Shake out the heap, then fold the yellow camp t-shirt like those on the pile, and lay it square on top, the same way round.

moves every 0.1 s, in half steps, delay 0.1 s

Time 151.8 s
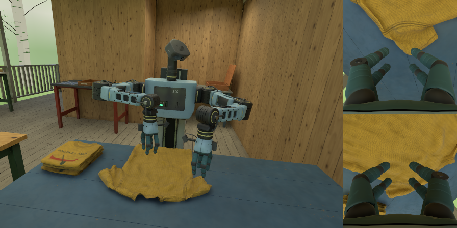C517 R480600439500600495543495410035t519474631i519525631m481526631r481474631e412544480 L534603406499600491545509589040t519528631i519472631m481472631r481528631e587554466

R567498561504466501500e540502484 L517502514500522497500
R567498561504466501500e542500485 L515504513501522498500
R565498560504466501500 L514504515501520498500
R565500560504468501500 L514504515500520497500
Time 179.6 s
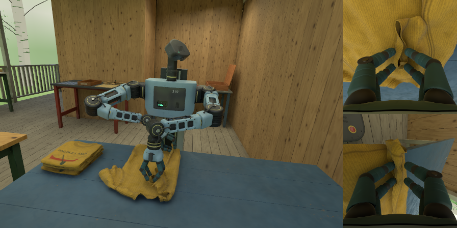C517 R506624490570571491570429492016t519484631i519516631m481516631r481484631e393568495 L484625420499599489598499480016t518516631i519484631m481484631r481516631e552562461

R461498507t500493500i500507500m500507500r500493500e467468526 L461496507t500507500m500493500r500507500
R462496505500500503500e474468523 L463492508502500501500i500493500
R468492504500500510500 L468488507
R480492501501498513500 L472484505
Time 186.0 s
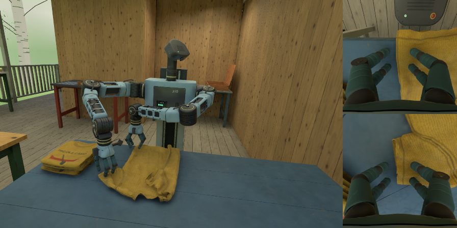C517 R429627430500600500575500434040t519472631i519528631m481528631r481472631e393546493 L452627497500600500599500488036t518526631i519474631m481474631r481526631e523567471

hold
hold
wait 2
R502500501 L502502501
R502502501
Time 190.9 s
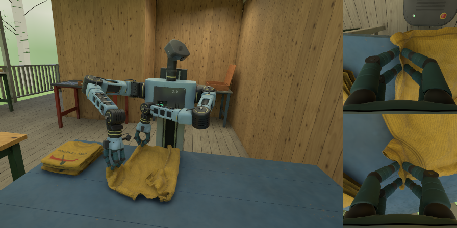C517 R441617426497599485582493443000t519495632i519511631m481515630r481500630e395540491 L460622496481598502598519489000t518510630i519494632m481499630r481514630e539567464

R559476495492478504500 L533486498503500517500
R564478496494478505500 L536488498503500517500
R569484495494476505500 L537490499502500518500
R571486493495474507500e545492470 L538492497502500518500
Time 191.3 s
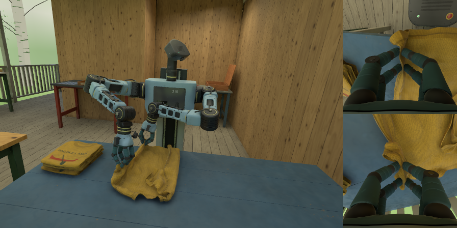C517 R452613425497598480589493455000t519495632i519511631m481515630r481500630e400538488 L465619495471596503595530490000t518509630i519494632m481499630r481514630e549568462

R571492493495474507500e551492469 L538494497500500517500t501470480
R571496493498474506500e552494471 L538498497501500516500
R569502495501474506500 L538502497503500517500
R567506495502474504500 L536504498503500517500
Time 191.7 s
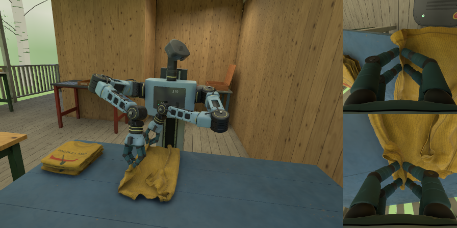C517 R464611423497597478595496470000t519495632i519511631m481515630r481500630e408536483 L472618494460592504591540490000t518509630i519494632m481499630r481514630e562570462

R562512495502476504500 L534508497502500518500
R558514494503478502500 L530510499502500518500
R552516495505482503500 L527512499501502516500
R547520496506484502500 L524512500501500516500
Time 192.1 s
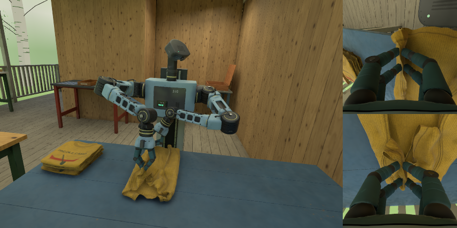C517 R475614422497598479599499484000t519495632i519511631m481515630r481500630e417538478 L477619494450586505586550491000t518509630i519494632m481499630r481514630e575572465

R539522496506486502500 L523514499501500516500
R532522496506488502500 L519514501501500516500
R526522498507490500500 L514514500502500514500
R520522499507492500500 L510514500501500513500
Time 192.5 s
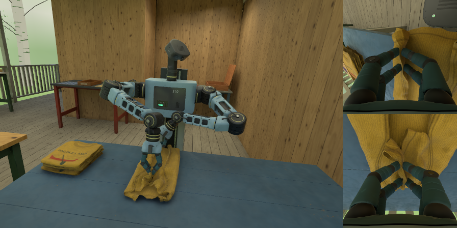C517 R482618421497599484600502493000t519495632i519511631m481515630r481500630e425542475 L481622493442581506581558491000t518509630i519494632m481499630r481514630e586574470

R513522499506494499500 L509514501501500513500
R510520500506496499500 L506512502499500512500
R504518501 L503510502500500510500
R503516502504498501500 L502510501501500508500
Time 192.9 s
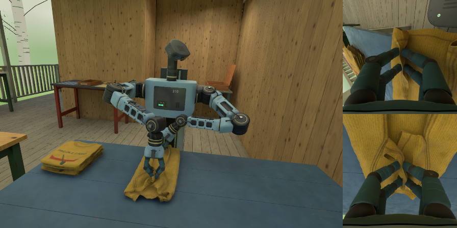C517 R485622421498599488600501496000t519495632i519511631m481515630r481500630e429546474 L483624493436577507576564491000t518509630i519494632m481499630r481514630e592576474

L502508501501500506500
hold
hold
hold
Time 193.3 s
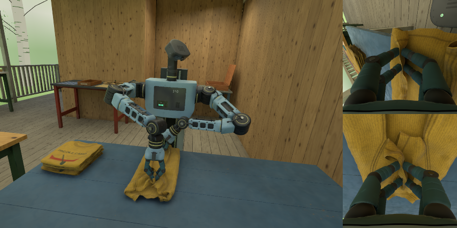C517 R486624421498599490600502497000t519495632i519511631m481515630r481500630e430547474 L483625493434574507574567492000t518509630i519494632m481499630r481514630e594577476

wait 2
R496500502 L496500502
hold
R496498502
hold
R499498502
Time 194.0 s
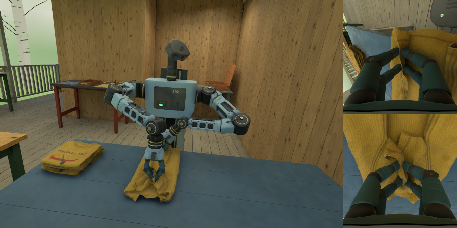C517 R485624421498599489600502497000t519495632i519511631m481515630r481500630e430547474 L483625493434574507574567492000t518509630i519494632m481499630r481514630e594577476

hold
L499498502
R502498501 L500494503
R503496502t499533475m500459470r500536465e508494499 L502492501t500471481i500543461m500537464r500460470
Rt499524483i500464475m500466479r500527477 L502494501t500478487i500534473m500528476r500468480
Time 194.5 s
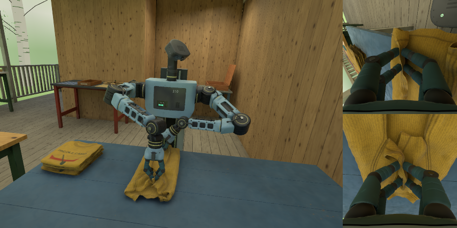C517 R485623421498599490600502497000t519495632i519511631m481515630r481500630e430547474 L483625493434574507574567492000t518509630i519494632m481499630r481514630e594577476

R502496501t499504494i500486492m500485494r500504494 Lt500494497i500511492m500505494r500486495
Rt499490499i500504499m500500501r500485501 Lt500506501i500492499m500487500r500501501
R499498502t500488500i500507501m500503502r500483502 Lt500509501i500489499m500484501r500504501
Rt500488501i500510501r500483502 Lt500510502i500488500m500484501r500506502
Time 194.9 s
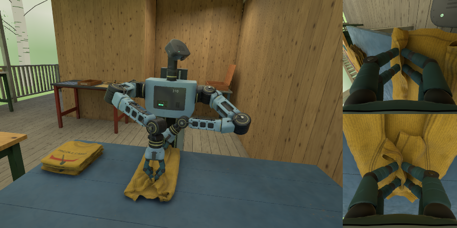C517 R486623420498599489600502497004t518490630i519510630m481512630r481494629e430546474 L483624493434574507574567492003t518511630i519491630m481493630r481512629e594576476

Rt500493500i500507501m500504501r500491501 Lt500506501i500492500m500491501
Rt500499500i500502500r500497500 Lt500501501i500497501m500497501r500502501
Rr500501500 Lt500499500m500501500
Rt500504499i500494498m500493497r500506498 Lt500496499i500506499m500505499r500494499
Rt500509497i500485495m500484494r500514495 Lt500491497i500513496m500513496r500487496
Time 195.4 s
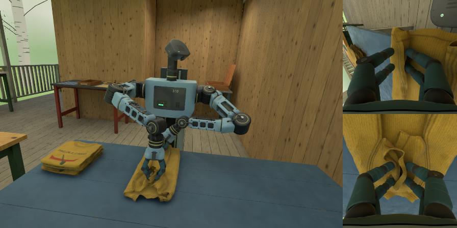C517 R485623421498599489600502497019t519482631i519517631m481517631r481482631e430546474 L483624493434574507574567492019t518517631i519482631m481482631r481517631e594576476

Rt500512495i500480492m500479491r500519492 Lt500491497i500514495m500513496r500486495
Rt500508497i500487495m500486495r500512495 Lt500495498i500507497m500507497r500492497
Rt500502500i500496499m500494499r500505499 Lt500499500i500501500m500501500r500498500
Rt500500501i500499500m500497500r500502500 Lt500501501i500498501m500499501r500500501
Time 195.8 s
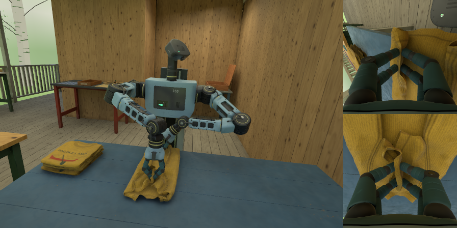C517 R485623421498599489600502497002t519489629i519507628m481507628r481490629e430546474 L483624493434574507574567492002t518510629i519492628m481490629r481508629e594576476

Rt500499501i500501501m500499500r500501500 Lt500502501i500497501m500498501r500501501
Rt500499501i500502501m500500501r500500501 Li500497501r500502501
Rt500499501m500501501 Lt500501501i500498501
Rt500499501i500503501m500501501r500499501 Li500498501m500498501r500502501
Lt500501501i500498501r500502501
R503498502i500502502m500501501 L503498502
R514498500 L513498502499500494500
R527498499501500498500i500501501r500499501 L524498500500500490500
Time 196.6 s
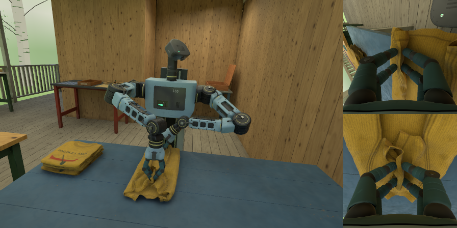C517 R486623420498599489600502497007t519487631i519511630m481508630r481489630e431546474 L483624493434575507574567492008t518512631i519488630m481487630r481511630e594576476

R537496499 L535498495499500484500
R536494498500498497500t500499500i500501500m500501500r500498501 L538498495498502482500t500501500i500499500m500499500r500502500
R528492498t500495500i500505500m500507500r500495500 L536496494498502482500t500505501i500495501m500495501r500506501e507470493
R518486498498496499500t500491500i500510500m500512500r500491500 L531494495499504480500t500509501i500490501m500491501r500510501
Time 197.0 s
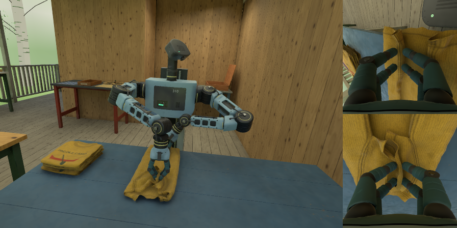C517 R492622420499600490600501497009t519487631i519512631m481509631r481487631e435548473 L490624492441580507580560491009t518513631i519488630m481487630r481512631e596573476

R508478499500492500500t500491500i500511500m500513500r500490500 L526488491499506477500t500509500i500490500m500491500r500511500
R504470498499490502500 L520480489500508476500i500492500m500493500r500508500
R501462496499488502500 L518472485500508476500i500496500
R501456496499488502500 L515468486502508477500
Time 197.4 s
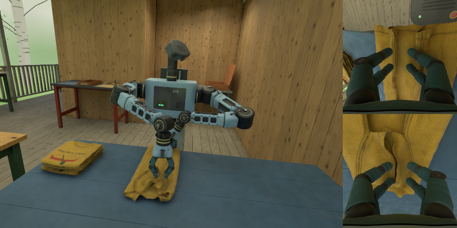C517 R494619419499599490600501502028t519477631i519522631m481522631r481478631e437547473 L495622490453588508587548488028t518522631i519478631m481478631r481522631e596567473

R499452494500490500500e503476502 L510466485500508478500
R498458496500492500500 L506470487500506483500
R497466498500494500500 L501474491499506487500
R498476499 L499482494
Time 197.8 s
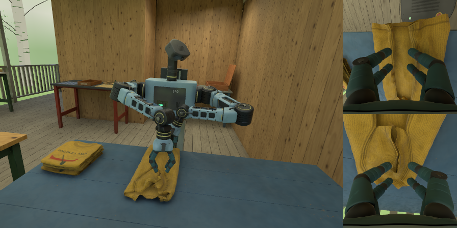C517 R494611418499599490600502508030t519477631i519523631m481523631r481477631e438543473 L497616487464593510591537484029t518523631i519477631m481477631r481523631e592562470

R500486500500498500500 L498490499501502496500
hold
hold
L499500502
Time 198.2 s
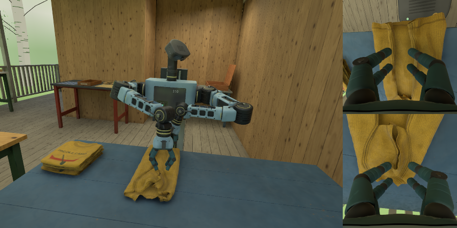C517 R494609417499599490600502510030t519477631i519523631m481523631r481477631e438542474 L497615487467594511592535483029t518523631i519477631m481477631r481523631e590560468

hold
R495504504500502500500
R491510509503504500500
R486520512504508501500
R483530517506510499500
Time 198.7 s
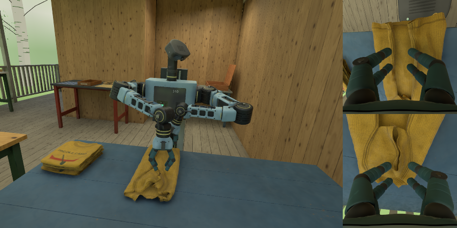C517 R493610418499600491600501508030t519477631i519523631m481523631r481477631e437542474 L497615487467594511592535483029t518523631i519477631m481477631r481523631e590560468

R484538516507512500500
R488540514508514499500
R498542510508512499500
R507542505504508498500
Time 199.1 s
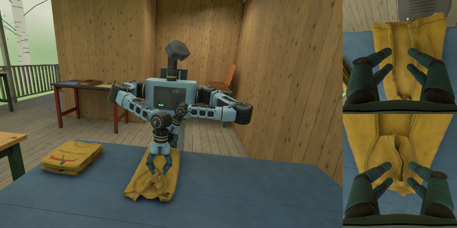C517 R491617421499600495600501500030t519477631i519523631m481523631r481477631e436545473 L497615487467594511592535483029t518523631i519477631m481477631r481523631e590560468

R516540501
R524532500500502500500
R534522500
R541514497
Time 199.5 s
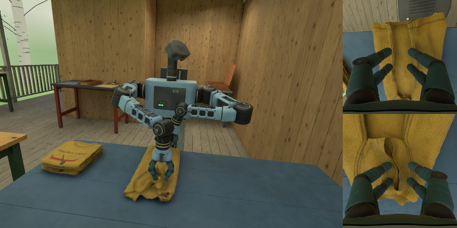C517 R494624420499600497600501498030t519477631i519523631m481523631r481477631e439550473 L497615487467594511592535483029t518523631i519477631m481477631r481523631e590560468

R538502497e548508502
R529488496498496499500e535496502
R518472495498492499500t500495500i500505500m500505500r500495500
R509460494498490499500
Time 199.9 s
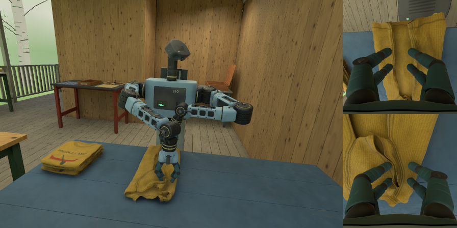C517 R501624420499600497600501499030t519477631i519523631m481523631r481477631e447552473 L497615487467594511592535483029t518523631i519477631m481477631r481523631e590560468

R499454494499486502500
R493456495499484502500
R483460496499482502500
R475464494497480500500
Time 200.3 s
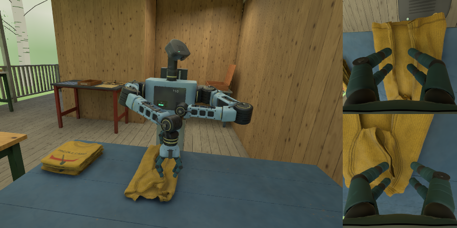C517 R501616418499600496600501507040t519472631i519528631m481528631r481472631e448549473 L497615487467594511592535483029t518523631i519477631m481477631r481523631e590560468

R467466494499480502500
R466470496500482500500
R467476499500486500500
R471484499500490500500
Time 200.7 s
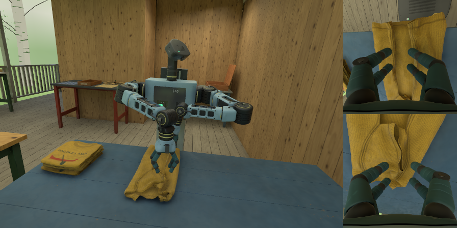C517 R496610417499600495598502519040t519472631i519528631m481528631r481472631e443545473 L497615487467594511592535483029t518523631i519477631m481477631r481523631e590560468

R480490501499494502500
hold
R496496502500498500500
hold
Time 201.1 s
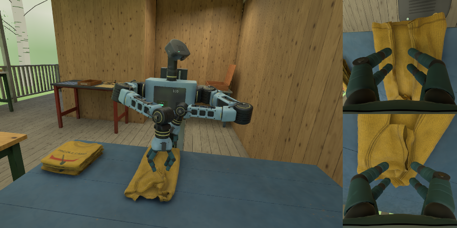C517 R493609417499600495597502523040t519472631i519528631m481528631r481472631e440544473 L497615487467594511592535483029t518523631i519477631m481477631r481523631e590560468

hold
hold
R486496502500494500500t500495500i500505500m500505500r500495500 L514494490497506498500t500510500i500490500m500490500r500510500
R473494501500488500500 L530486477493512495500
R454490500499478502500e466486503 L550478459491520491500
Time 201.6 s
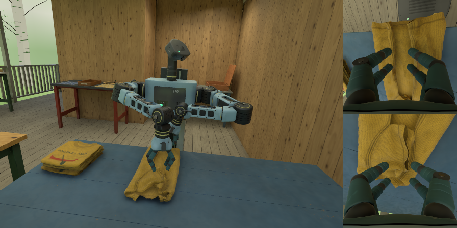C517 R492609416499600495597502524041t519471631i519529631m481528631r481471631e439544473 L498615486467594511592534482032t518524631i519476631m481476631r481524631e591559469

R442488499499470502500 L562472446489528488500
R435486499499466502500 L566468436486532485500
R436488497502466501500 L564470433486532485500
R441490498502466501500 L557474432486532485500
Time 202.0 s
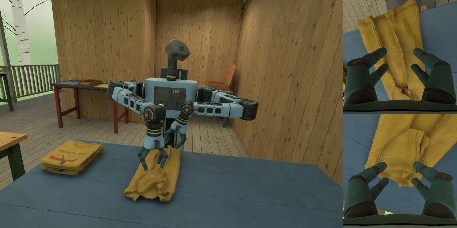C517 R483607416499600494592503540049t519467631i519533631m481532631r481467631e431542474 L508610477474596509590527466048t518532631i519468631m481468631r481532631e598555473

R446492497500464503500 L548476431486532485500
R455494498500464503500 L538482431486534485500e500478497
R462494495500466503500 L526486431486534485500
R472498495500468503500 L513490429486534485500
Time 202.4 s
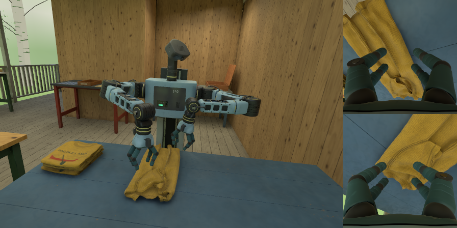C517 R473605415500600495580504559049t519467631i519533631m481532631r481467631e424541476 L518606464484598505583517446049t518532631i519468631m481467631r481533631e602551475

R480498493502470501500 L503494429489534488500
R485500494502474501500 L494498428491534491500
R487502494502476501500 L490500427495534494500
R489504495502478501500 L487502425496536495500
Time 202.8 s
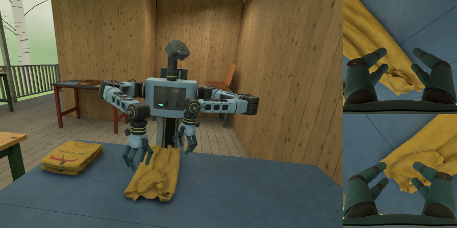C517 R469605414500600496568503574049t519467631i519533631m481532631r481467631e422542476 L519605451492600502570507429049t518532631i519468631m481467631r481533631e597550472

R492506494503478500500 L485504424496536495500
R492508494503478500500 L482506421495536497500
R493510495503478500500e508508499 L480508420495536497500e448498473
R493510495500478500500e511504495 L477510418495536497500
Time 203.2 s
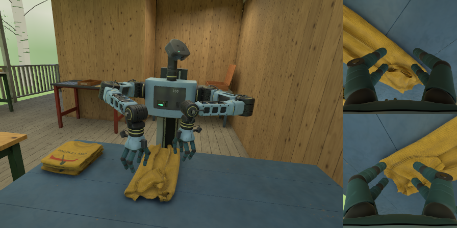C517 R467606412500600497556502582049t519467631i519533631m481532631r481467631e423544476 L517606437495600502552504415049t518532631i519468631m481467631r481533631e590550467

R493512495500478500500e511508495 L472512417495536497500
R495514494502478501500 L466514416495536497500
R496516495503480500500 L461516417495534497500
R496516495503482500500 L457518421495532497500
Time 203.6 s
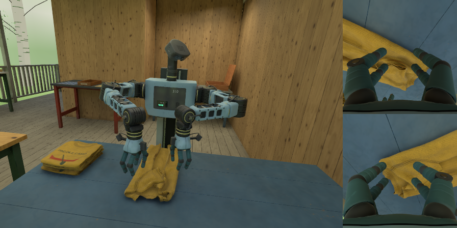C517 R466609411500600498544501590049t519467631i519533631m481532631r481467631e424545475 L512608421497600502532502405049t518532631i519468631m481467631r481533631e578550462

R497516498502482501500 L459518430495530497500
R498512499500486500500 L466516444497524498500
R500508500500490500500 L473512462497516498500
L485508480
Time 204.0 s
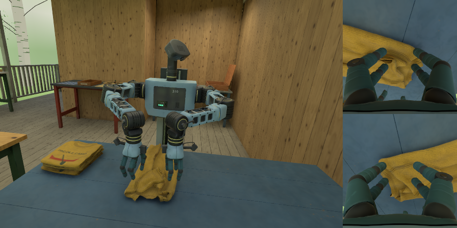C517 R466612410500600500534500594049t519467631i519533631m481532631r481467631e426547475 L505611408500600501513501401049t518532631i519468631m481467631r481533631e562552460

L493502493497504500500
R500500503
hold
hold
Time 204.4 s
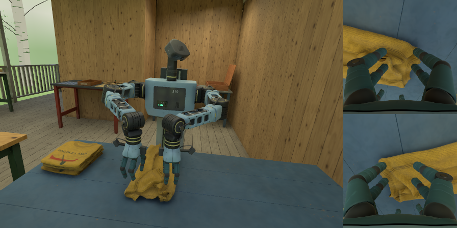C517 R466612409500600500532500595049t519467631i519533631m481532631r481467631e426547475 L503612405500600500509500400049t518532631i519467631m481467631r481533631e558553459

hold
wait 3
R499498504
hold
hold
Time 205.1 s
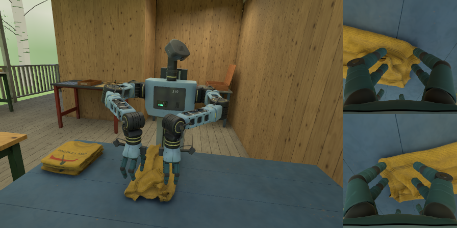C517 R466613409500600500532500595049t519467631i519533631m481532631r481467631e426547475 L503612405500600500509500400049t518532631i519467631m481467631r481533631e558553459

R500500503
hold
B503500500
R500498503 B513500500
B523500500
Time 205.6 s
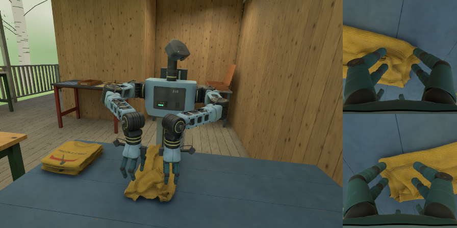C517 R466612409500600500532500595049t519467631i519533631m481532631r481467631e426548474 L503612404500600500509500400049t518532631i519467631m481467631r481533631e558553459

B527500499
B522500499
B511500500
hold
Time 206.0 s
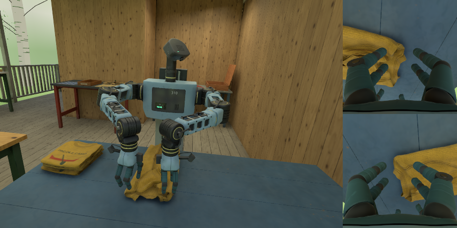C517 R464614397500600501533499595049t519467631i519533631m481532631r481467631e425548464 L502613392500600501509501400049t518532631i519467631m481467631r481533631e556553449

hold
hold
hold
hold
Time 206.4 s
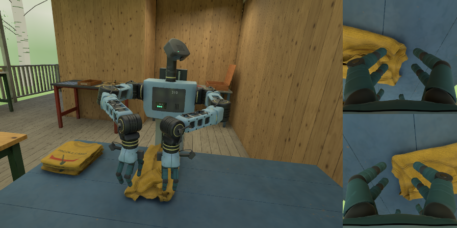C517 R465612399500600500532500595049t519467631i519533631m481532631r481467631e424547464 L502612395500600500509500400049t518532631i519467631m481467631r481533631e557553449

hold
hold
hold
hold
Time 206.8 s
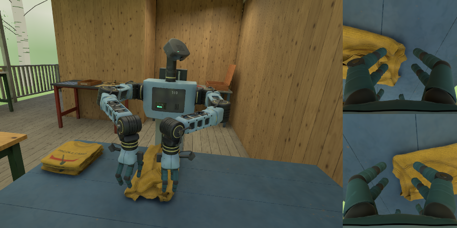C517 R465612399500600500532500595049t519467631i519533631m481532631r481467631e425547464 L502612394500600500509500400049t518532631i519467631m481467631r481533631e556553449

hold
R500506500i500499500m500499500r500501500 L499506502500498500500t500499500i500501500m500501500r500499500
R502512501t500506500i500491499m500491499r500509499 L499512502t500495499i500508499m500508499r500492499
R502520501500502500500t500501500i500499500m500499500r500501500 L499522502500496500500t500499500i500501500m500501500r500499500
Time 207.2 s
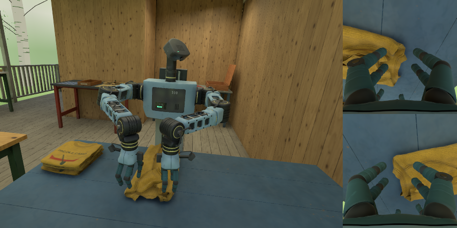C517 R465613398500600500532500595049t519467631i519532631m481532631r481467631e425548464 L502613394500600500510500400048t518532631i519468631m481468631r481532631e556553449

R503528500t500508499i500488498m500488498r500512498 L499528502500494500500t500494499i500509498m500510498r500490498
R501532498t500499501i500503501m500503501r500497501 L497534500500492500500t500502501i500498501m500498501r500502501
R501534498500502500500 L497536500500492500500
R503534500t500496501i500506501m500506501r500494501 L497534500500492500500t500503501m500495501r500505501
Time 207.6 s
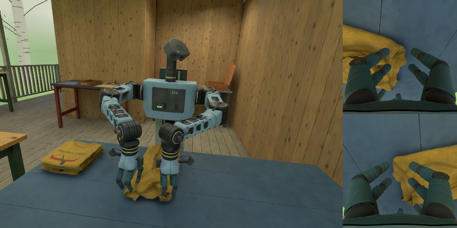C517 R465618398500600500533500594039t519472631i519526630m481526630r481473631e426550463 L501618394500600500514500401040t518529631i519473630m481473630r481527631e555556449

R503532500t500498500r500497500 L497534500498492499500
R503530500499502502500 L497532500498494499500
R501526498 L497528500500494500500
R501522498 L498522503
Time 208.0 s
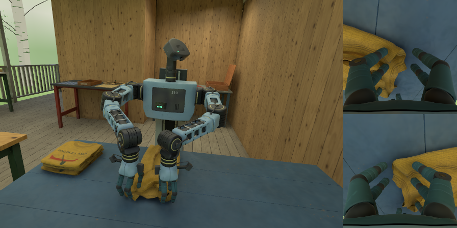C517 R465624397500600500534500594046t519469631i519531631m481531631r481469631e428554463 L501624393500600500518500402045t518531631i519470631m481469631r481531631e553559449

R500516500498502499500 L498514503500496500500
L499506502
hold
R500498503500500500500 L500500503
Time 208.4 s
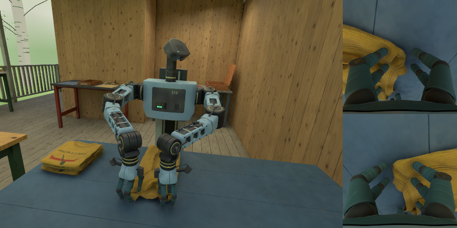C517 R465627397500600500535500594046t519469631i519531631m481531631r481469631e430556463 L500627393500600501520500402045t518531631i519470631m481469631r481531631e551561449

hold
hold
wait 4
R500500503
R499504504 L500502503
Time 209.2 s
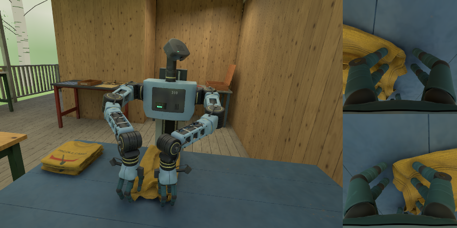C517 R466627397500600500535500594046t519469631i519531631m481531631r481469631e430556463 L500627393500600500520500402045t518531631i519470631m481469631r481531631e551561449

hold
R499506504 L500504503
R500506503 L500504503
R500506503 L500504503i500499500
